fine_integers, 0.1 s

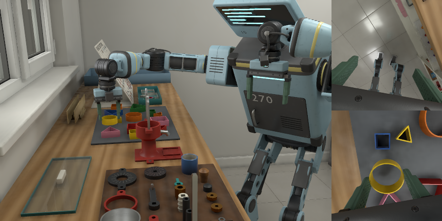R 560 -524 909, 0 0 -100, -84 55 0, 65. L 421 99 1051, 0 0 -100, 0 -100 0, 110. Base. Camera 1476 542 1328, -74 -61 -28, -63 77 -2
55991,-52373,90908,-14932,27577,11,6472,42116,9889,105069,31408,33,-11,11000,0,0,0

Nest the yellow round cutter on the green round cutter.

53505,-52806,93108,-14811,27642,11,5874,42090,9894,105082,31408,33,-6,11000,11,-12,-1
